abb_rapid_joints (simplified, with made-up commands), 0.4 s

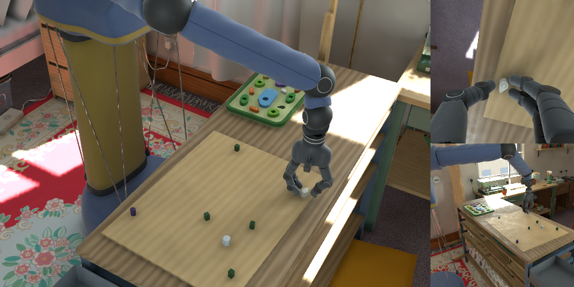R joints 98 21 -127 71 -60 17 -55, 935 -200 38, 0 -1 -100, -96 -29 0, 26, tips 0 -25 177, 15 23 178, -15 24 178. Torso joints 788. Base. Camera 1455 -1329 1185, -47 62 -63, 79 61 1
MoveAbsJ [97.6,21.0,-126.6,70.9,-59.9,16.7,-54.6], v10, fine, tool0;
g_MoveTo 25.5;
Set_thumb [0.0,-24.8,176.9];
Set_index [15.2,23.0,178.1];
Set_middle [-15.2,23.5,178.0];
Set_torso [787.9];
Set_base [0.0,0.0,0.0];

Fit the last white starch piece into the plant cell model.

MoveAbsJ [97.6,21.0,-126.5,71.0,-59.8,16.6,-54.6], v10, fine, tool0;
g_MoveTo 15.5;
Set_thumb [0.0,-18.8,176.9];
Set_index [15.2,18.0,178.1];
Set_middle [-15.2,18.5,178.0];
